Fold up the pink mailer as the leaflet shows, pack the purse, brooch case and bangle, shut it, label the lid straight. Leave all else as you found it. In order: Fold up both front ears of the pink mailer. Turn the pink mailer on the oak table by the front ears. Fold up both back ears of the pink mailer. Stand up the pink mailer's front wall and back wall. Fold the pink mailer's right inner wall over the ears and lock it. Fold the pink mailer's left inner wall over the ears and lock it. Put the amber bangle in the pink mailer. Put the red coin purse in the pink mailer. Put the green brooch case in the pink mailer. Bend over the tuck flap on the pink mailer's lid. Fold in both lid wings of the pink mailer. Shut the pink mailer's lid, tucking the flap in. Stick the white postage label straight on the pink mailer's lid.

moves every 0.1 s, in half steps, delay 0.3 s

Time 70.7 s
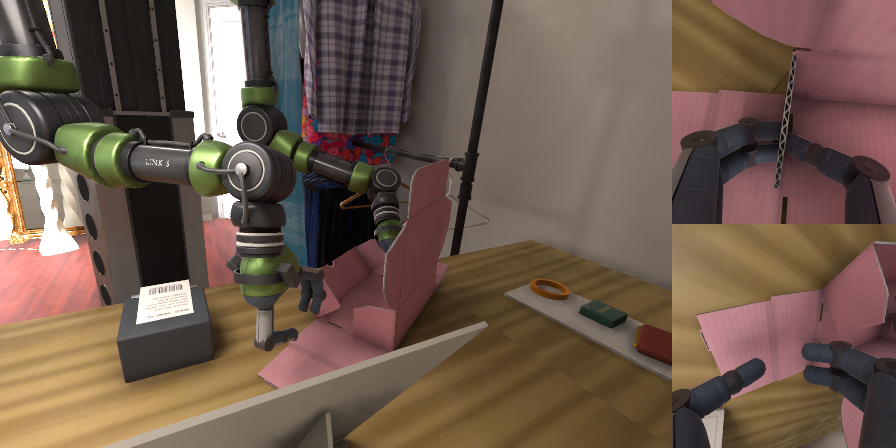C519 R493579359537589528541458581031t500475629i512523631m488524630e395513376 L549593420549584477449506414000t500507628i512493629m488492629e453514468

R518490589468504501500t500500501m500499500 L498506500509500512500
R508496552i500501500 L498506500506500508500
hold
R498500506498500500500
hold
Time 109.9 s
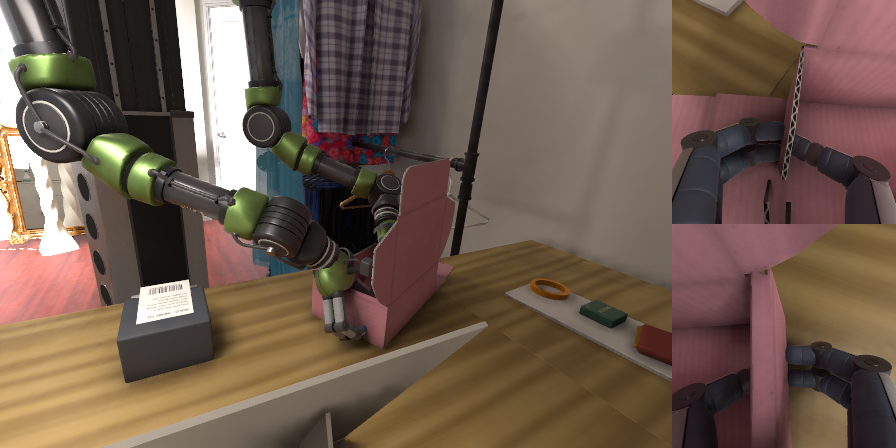C519 R516594371544586474445503416004t500487627i512509628m488509628e403512377 L550593421550576460440497420000t500507629i512493629m488492629e456514468

hold
Lt500488492i500512491m500511495
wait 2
R500506498494504498500
R500510502
R502516504492506498500t500514491
R502520504
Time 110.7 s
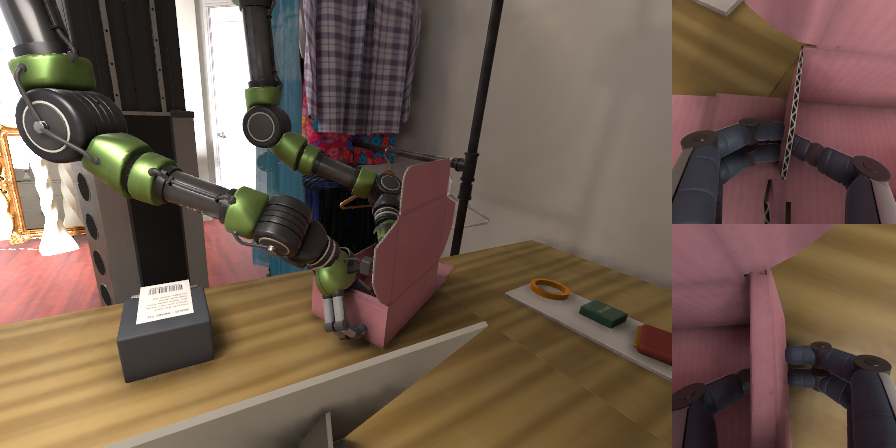C519 R516594371544586474445503417004t500487627i512509628m488509628e403512377 L550593421550577460440497420000t500507629i512493629m488492630e456514468

R502524504
R502530502
R502530502t500513492m500493496
hold
hold
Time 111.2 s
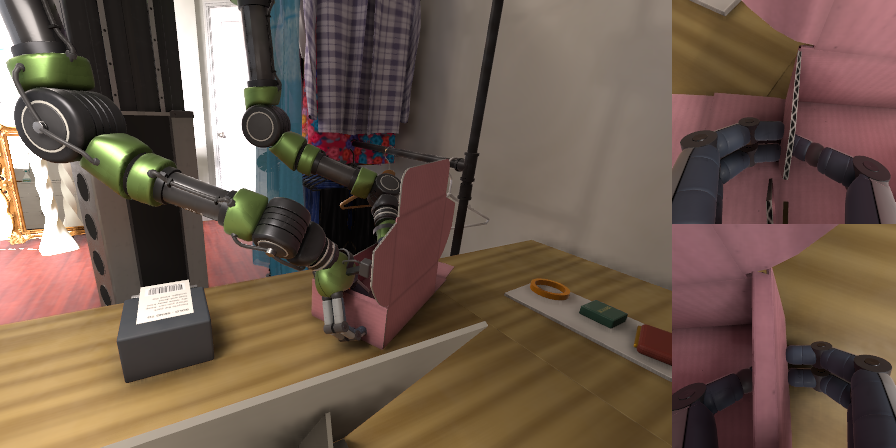C519 R516595371544586475445504417004t500488627i512509628m488509628e404512377 L550593420550577460440497420000t500507629i512493629m488492630e456514468

R502530502488508501500
hold
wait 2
R502532504t500511493i500493497m500493497
R502534504486508503500t500508496i500496499m500496499 Li500512492m500511494
Rt500506497i500497499m500497499
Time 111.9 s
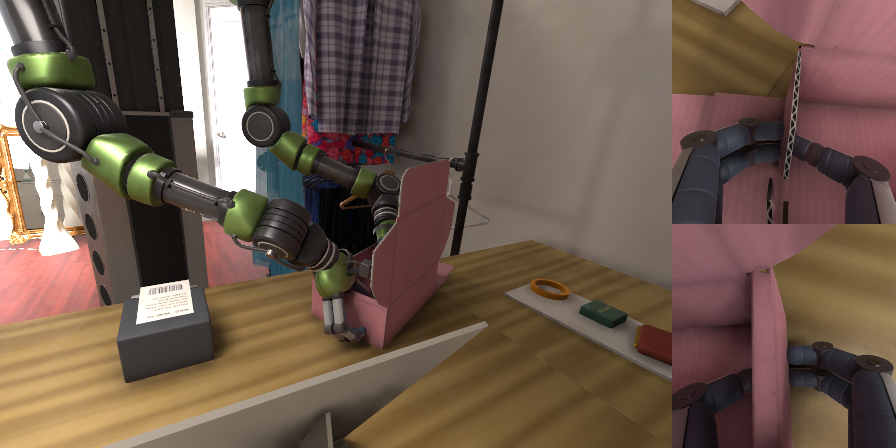C519 R516595371544586475445504417005t500488627i512510628m488510628e404512377 L550593420550576460440497420000t500507629i512493629m488492630e456514468

R502532504t500505498i500499500m500498500
R502524504484510503500t500504499m500499500
R502514502482512503500t500503499i500500501
R502504502480512505500t500502500m500500501
R502498500480512505500
R502504500482512503500
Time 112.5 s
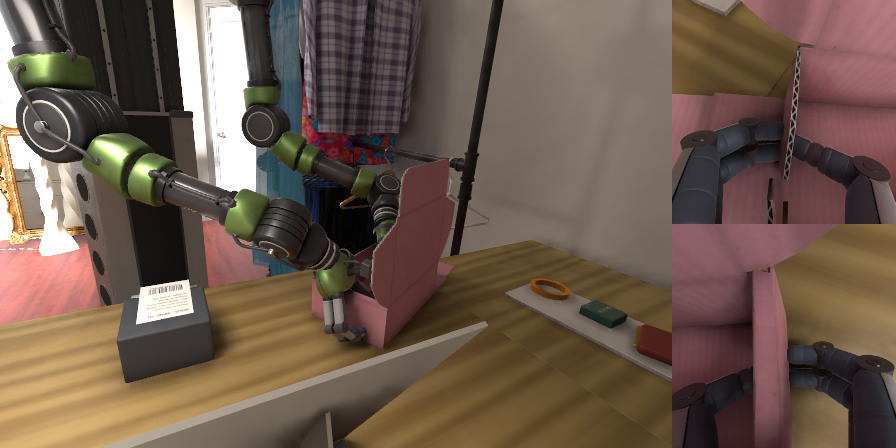C519 R516595371543587475445504417006t500488627i512510628m488510628e405512377 L550593420550576460440497420000t500507629i512493629m488492630e456514468

R502514500
R502524500m500499500
R502534500
R500542500
R500548500
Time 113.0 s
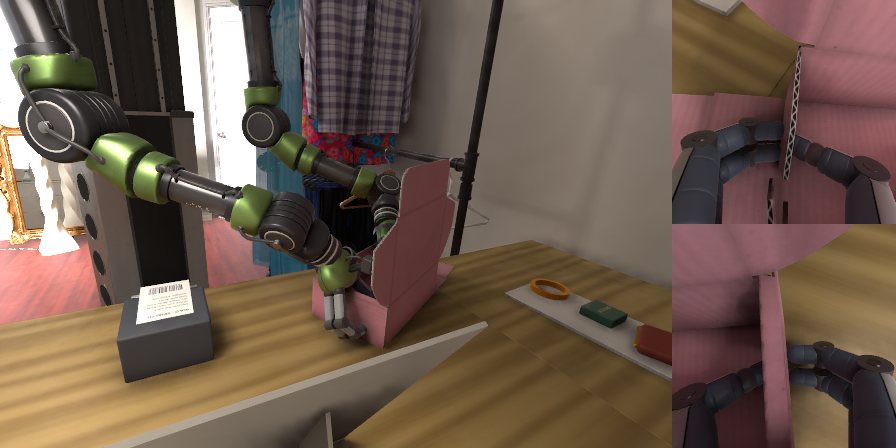C519 R516594371541586470442499418007t500487629i512511629m488511629e404512378 L550593420550576460440497420000t500507629i512493629m488492630e456514468

R500550498 L498514500
hold
hold
hold
hold
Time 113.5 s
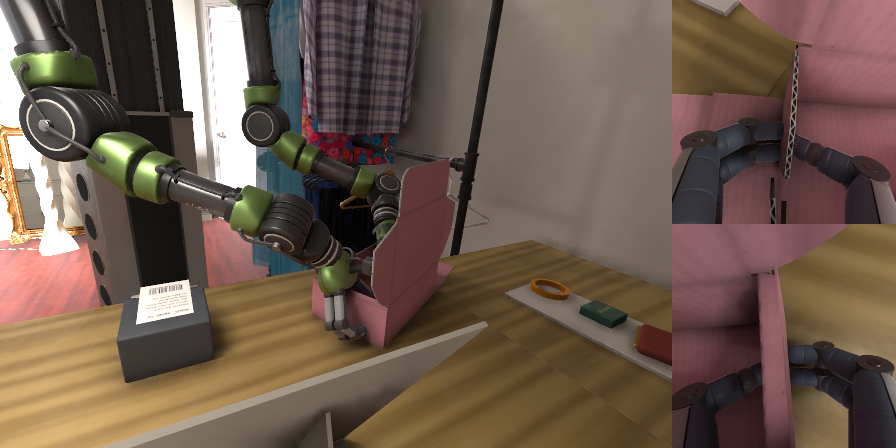C519 R516594372541587472443500418006t500488628i512511629m488511630e406512378 L550593420551576460440497420000t500507629i512493629m488492630e456513468

R500534498482510501500
R500522500478512503500
R500508500476514505500
R500500502476516505500
R500506502
R500516502i500498499 Lt500486489i500510495
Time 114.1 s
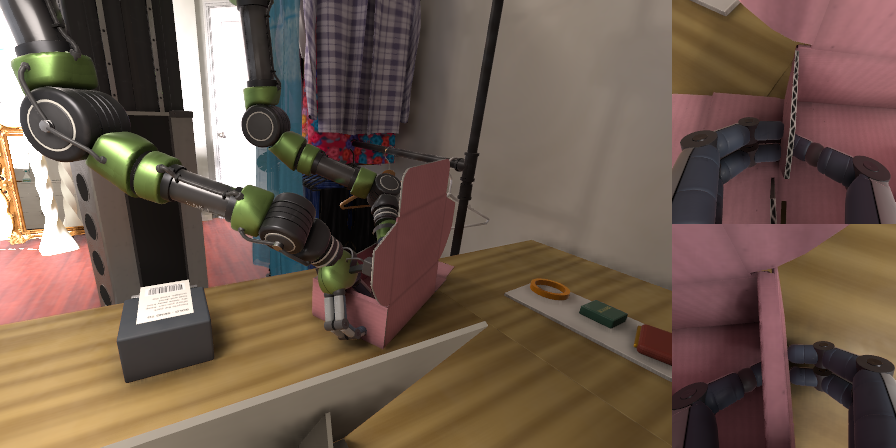C519 R516594372540587471442499418006t500488628i512511630m488511630e406512378 L550593420550576460440497420000t500507629i512493629m488492630e456514468

R500524500
R498530500t500501500m500497499
R498536500
R496542500t500501500
hold
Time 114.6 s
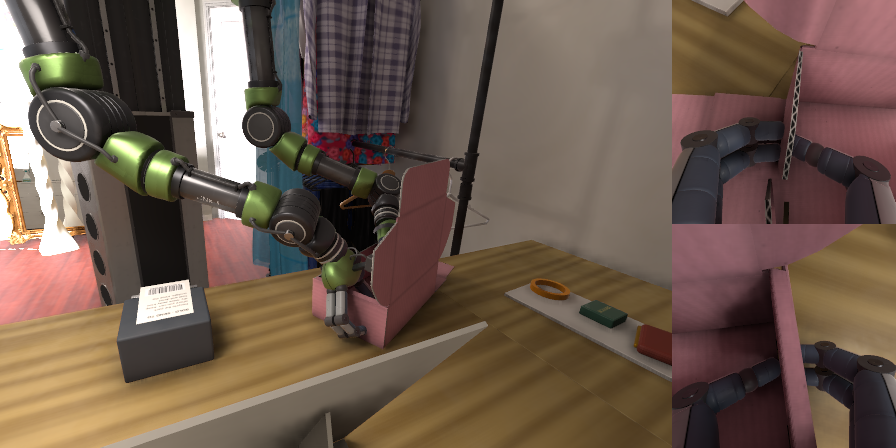C519 R517595372535585461437491423006t500489628i512512630m488512630e407512379 L550593421550576460440497420000t500507628i512493629m488492630e456514468

hold
R492536498
hold
hold
hold
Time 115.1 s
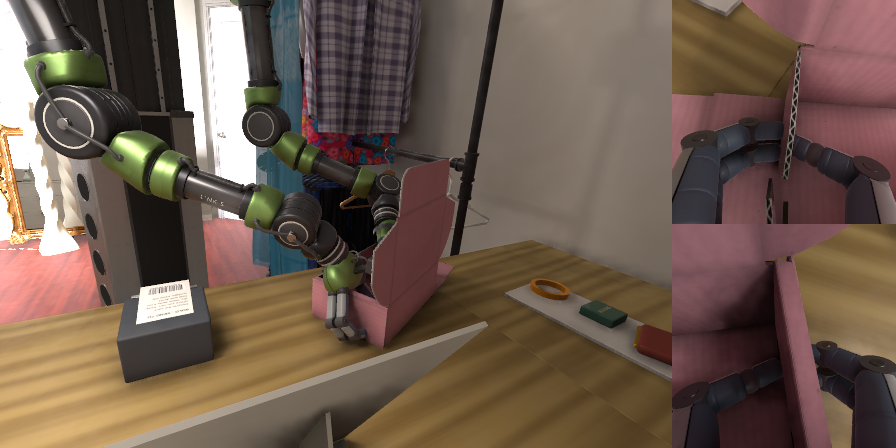C519 R517596372535584459436489424006t500491626i512513630m488514628e409511379 L550593421550576460440497420000t500507628i512493629m488492630e456514468

R492526500504498504500
R494516500508496510500
R494506500513496513500
R496498500517496515500
R496496500521496513500
R498496502521494511500
R500496502516496505500i500497499
R500498502
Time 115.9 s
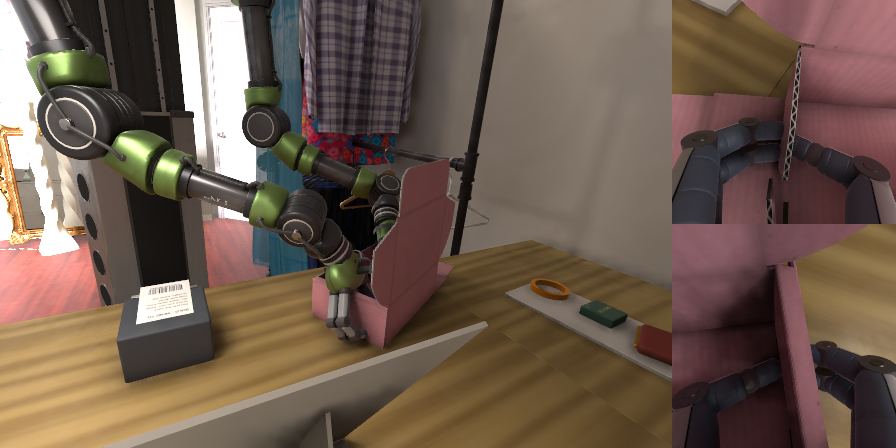C519 R517596372529588463437488423006t500490627i512513630m488513629e410511379 L550593421550577460440497420000t500507628i512493629m488492629e456514468

R500498502506498500500t500502499i500498500m500497498
hold
hold
hold
R498500502496500492500
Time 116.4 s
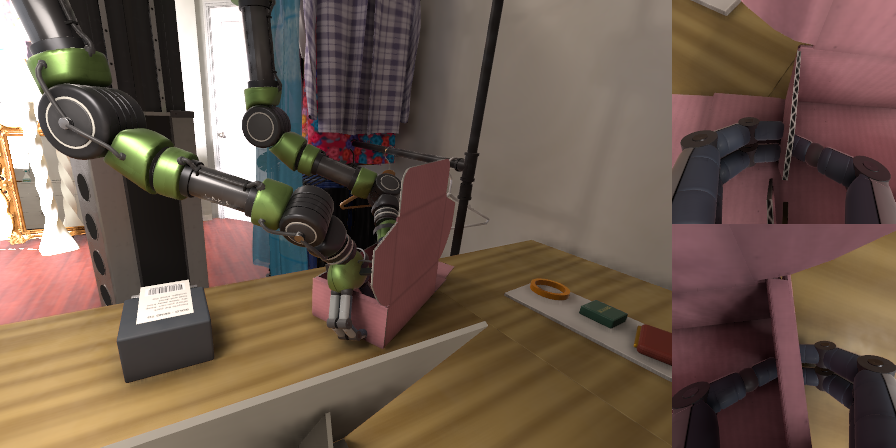C519 R516596372526593472440493421006t500489628i512512630m488512631e411511377 L550593420550577460440497420000t500507628i512493629m488492629e456514468

R498498502489500486500m500496498
R498498502485500481500
R498498502485500479500
R498506502487500483500
R498518502
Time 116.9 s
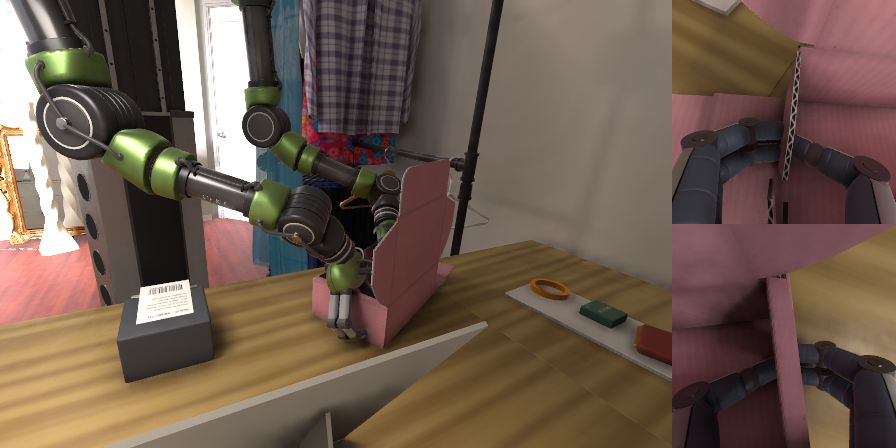C519 R516595372528591471440494421006t500489628i512513631m488513631e410511378 L550593421550577460440497420000t500507628i512493629m488492629e456514468

R496528500
R496536500m500495497
R494542500t500499500i500496497m500496498
R494548500i500496498
hold
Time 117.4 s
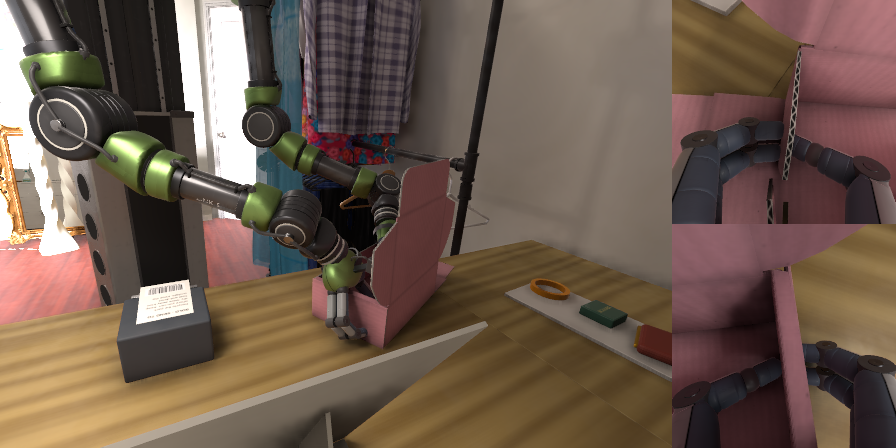C519 R517595372535587465438493422006t500490627i512514632m488514631e408512378 L550593421550576460440497420000t500507628i512493629m488492629e456514468

R492544500t500500501
hold
R490542500m500494502
hold
hold
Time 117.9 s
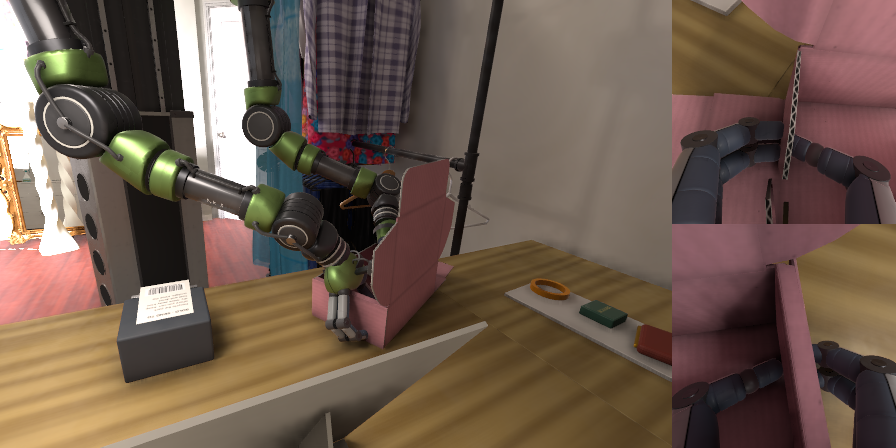C519 R518596372535586463437492423007t500491626i512515631m488516627e410511379 L550593421551576460440497420000t500507628i512493629m488492630e456514468

R490530500506494500500
R490518500508494504500
R492508500512494505500
R492498498514494507500
R492494498518492503500
R494494498518490497500
R496494500512490489500t500501499
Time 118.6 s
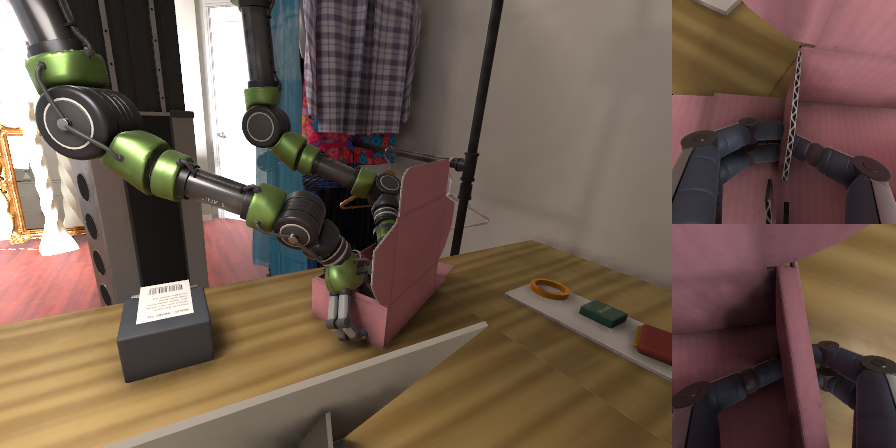C519 R517596372533588465438492422007t500491627i512515631m488515629e410511378 L550593421550577460440497420000t500507628i512493629m488492629e456514468

R496494500503492484500
R496496500499496486500
Rm500495497
hold
Ri500498499
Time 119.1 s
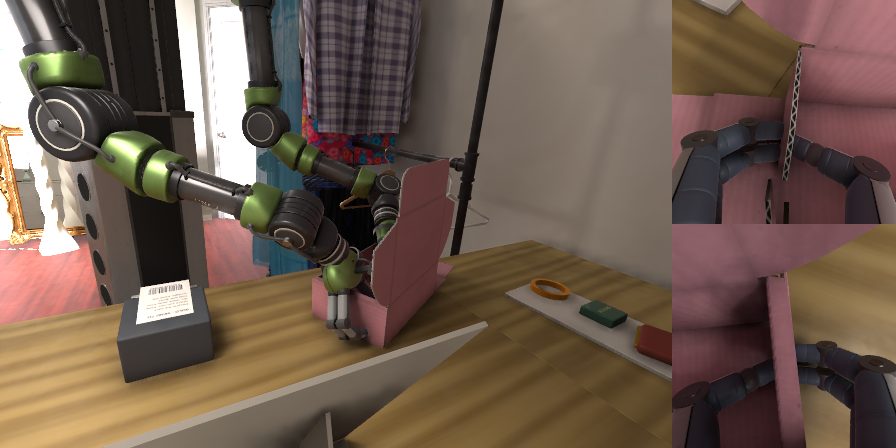C519 R517595372535589472441498419007t500490628i512513631m488514631e408512378 L550593421550577460440497420000t500507628i512493629m488492629e455514468

hold
hold
R498502502498496492500
R498502502497496488500
R496510502497496486500t500501500
R496520502
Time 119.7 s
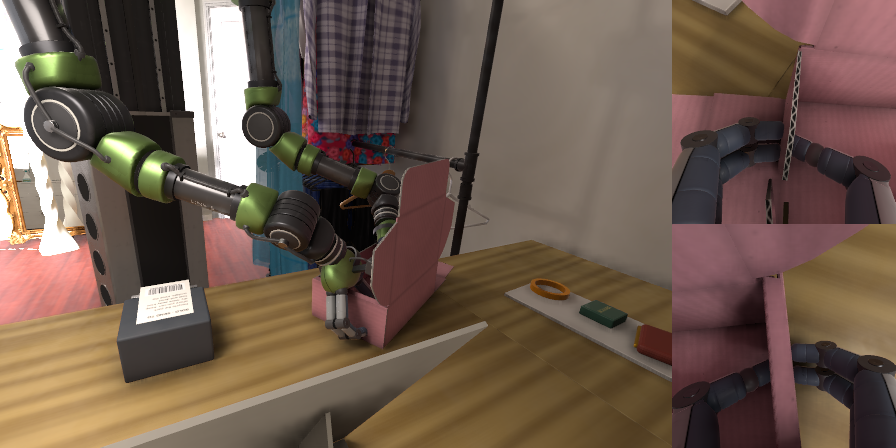C519 R517594372537589472441499419006t500490628i512513631m488513631e406512378 L550593421550577460440497420000t500507628i512493629m488492629e455514468

R496528502i500498499
R494538500t500499500i500496498m500496499
R494546500496498492500
R494552500
R494552500t500501500
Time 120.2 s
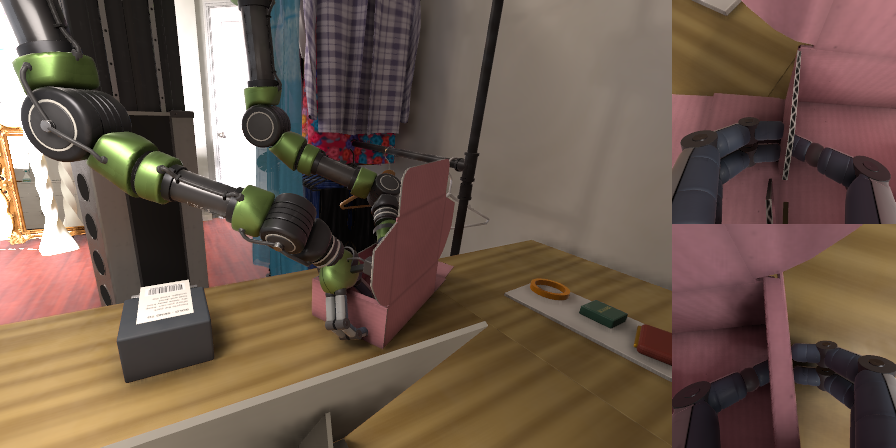C519 R517594372541587473442502419007t500490628i512514631m488514631e405512378 L550593421550576460440497420000t500507628i512493629m488492629e456514468

Ri500497499
R506504498500500500500m500497499 L506504498500500500500
hold
R506502498500500498500
R506502498498500498500
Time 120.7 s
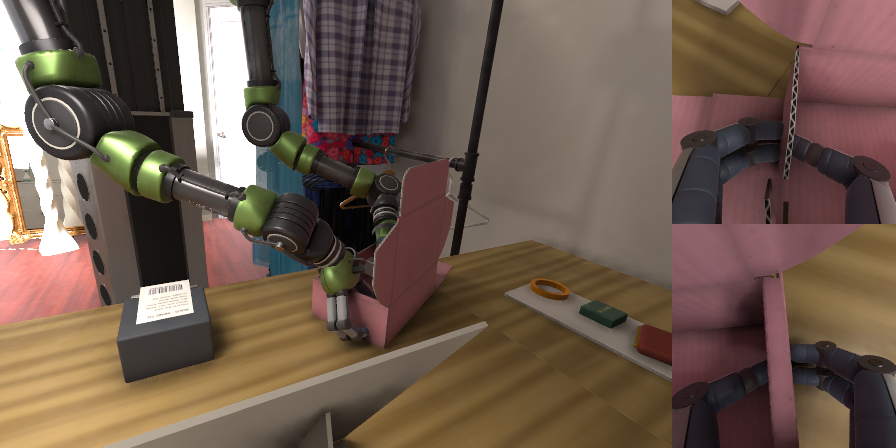C519 R517595372539588473442501418007t500489628i512513631m488513631e407511377 L550593421550576460440497420000t500507628i512492630m488492630e456513468

L504504496
hold
Rm500496498
R500502500498500498500t500504498i500495498m500495498
R498502500500498502500t500505497i500494497m500494497
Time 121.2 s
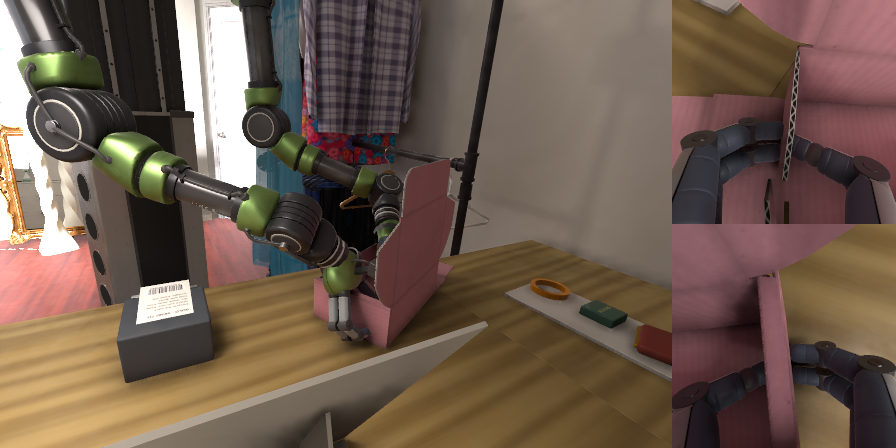C519 R518595372538589474442501419007t500489629i512512631m488513631e407512377 L550593421550577461440498420000t500507628i512492629m488492630e456514468

R498502500500498504500t500505497m500493497
Rt500505497i500494497
hold
hold
hold
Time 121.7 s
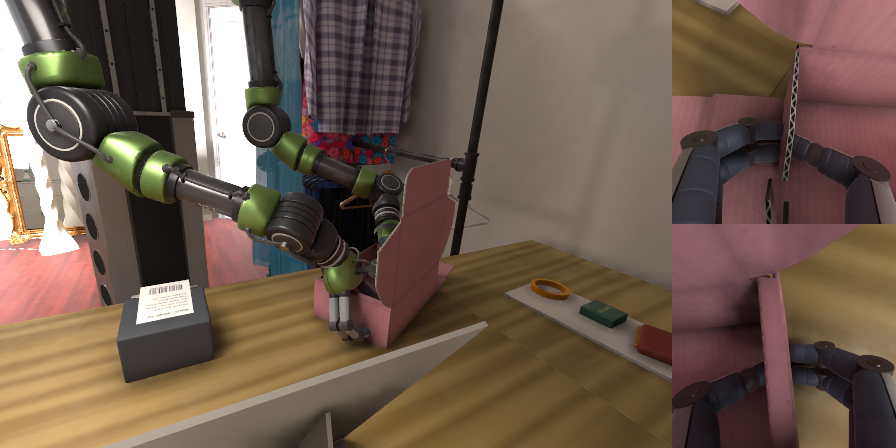C519 R518595372537589475442501418005t500490628i512512631m488512631e407512377 L550593421550577461440498420000t500507628i512492629m488492630e456514468

R500500500498502498500
R500500500496502498500t500503498i500496498m500495497
R498502502494502494500t500503499m500496498
R498506502492502490500t500502499
R498512502i500497499
R496518502t500502499
R496526502494500494500m500497498
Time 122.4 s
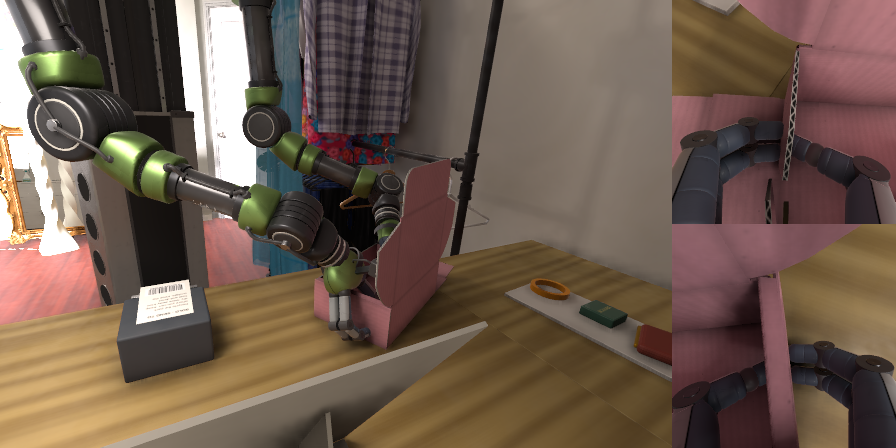C519 R518595371537589473442500419005t500489628i512511631m488512631e407512377 L550593421550577461440498420000t500507628i512492629m488492630e456514468

R496532502
R496536502
R496536502
R494538502
Rt500501499
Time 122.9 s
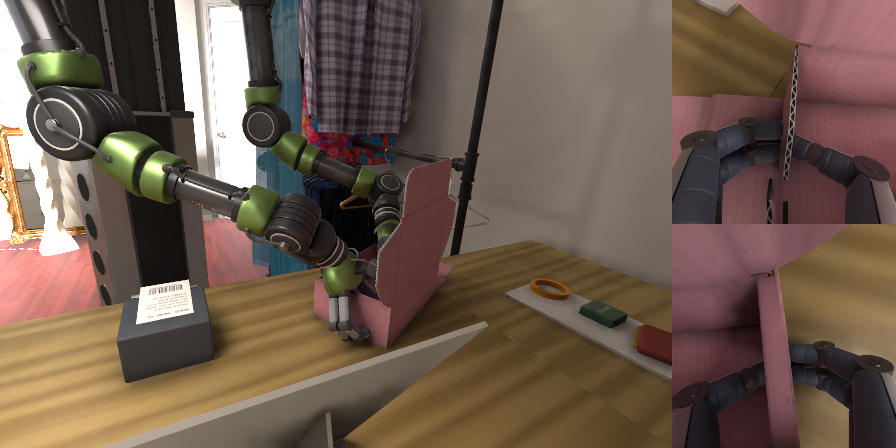C519 R518595371539588472441500419006t500489629i512511631m488512631e407512377 L550593421550577460440498420000t500507628i512492630m488492630e456514468

R494536502
hold
Lt500487490i500511493
hold
hold
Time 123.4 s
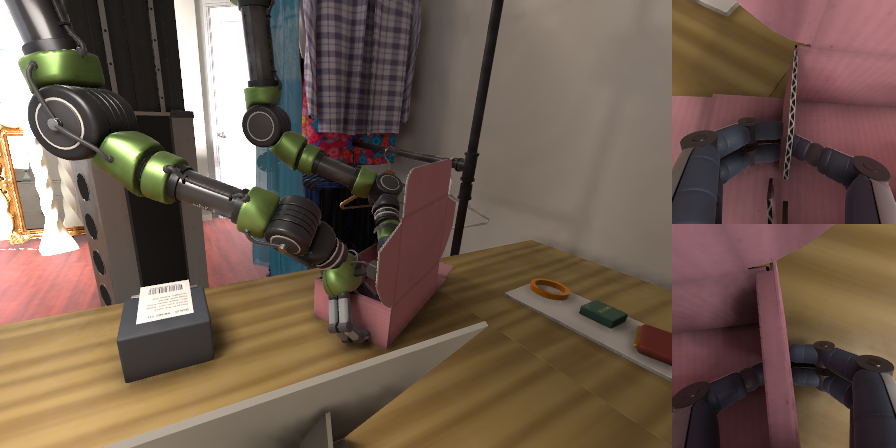C519 R518596371539588472441500419006t500489628i512511630m488512629e408511377 L550593421550577460440498420000t500507628i512492630m488492630e456514468

R494518502t500504498i500496498m500495499 L500504498t500490493i500509495m500509495
R494502502 Lt500492495i500508496m500508496
R494500502 Lt500493496i500507497m500507497
R496500502m500495498 Lt500494496i500506497m500506497
L500502498t500494497i500505498m500505498
Lt500495497m500504498
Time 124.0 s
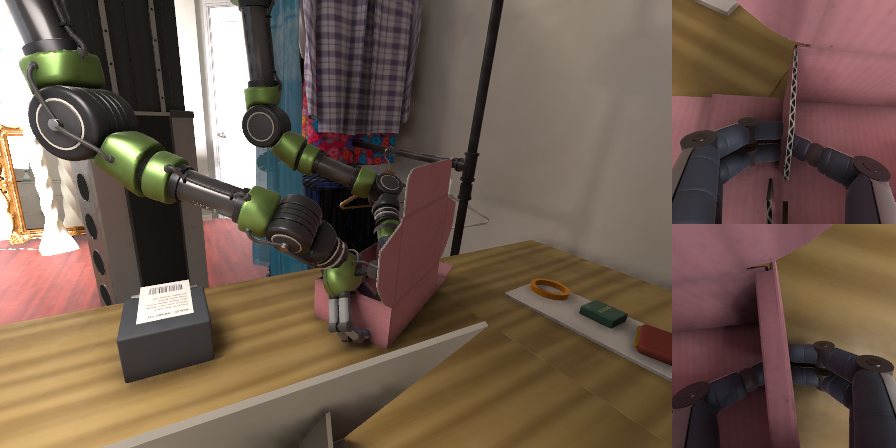C519 R518596372538588472441500419006t500489629i512511631m488512630e408512377 L550593421550577460441498420000t500507628i512492630m488492630e456514468

Li500504498
R496504502
R496504500t500505497i500495497m500494497 L500502496i500505497
R497504488t500509495i500492496m500491496 L499502486t500491494i500507496m500507497
R499502474496498494500t500509494m500491495 L499502472
R500502456t500509494i500492496m500491495 L498504456500498500500
